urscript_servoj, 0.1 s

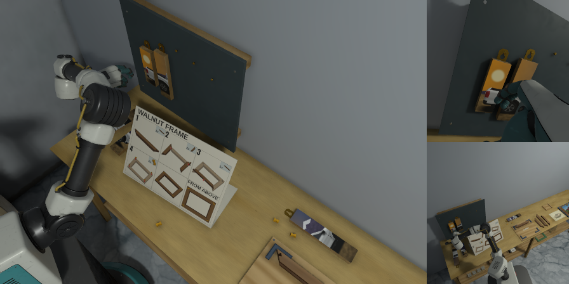R joints 0 137 101 -112 81 -52, 466 -550 279, 30 -45 -84, -14 -89 43, 63, tips 15 8 124, 23 86 125, 6 85 125, -10 40 66, -21 39 59. Torso joints 194. Base. Camera -452 -307 1122, 47 -35 -81, -58 -81 2
servoj([-0.0014, 2.3975, 1.7662, -1.9604, 1.4119, -0.9056])
rq_move(88)
set_thumb([0.015, 0.008, 0.124])
set_index([0.023, 0.086, 0.125])
set_middle([0.006, 0.085, 0.125])
set_ring([-0.010, 0.040, 0.066])
set_little([-0.021, 0.039, 0.059])
set_torso([0.194])
set_base([0.000, 0.000, 0.0000])

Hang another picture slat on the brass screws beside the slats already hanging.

servoj([-0.0179, 2.3717, 1.7791, -1.9889, 1.2825, -1.1208])
set_middle([0.006, 0.086, 0.125])
set_base([0.000, 0.000, 0.0001])
